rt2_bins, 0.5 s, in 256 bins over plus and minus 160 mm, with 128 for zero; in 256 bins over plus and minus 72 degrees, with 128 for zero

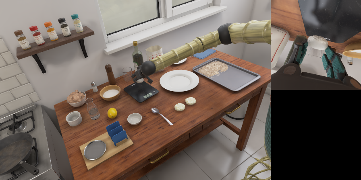R 896 -370 957, 64 -41 -64, 54 84 1, 54. Base. Camera 292 495 1632, 48 -64 -60, -85 -49 -16

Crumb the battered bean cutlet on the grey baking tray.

0 49 56 128 128 128 114 132 128 128 128
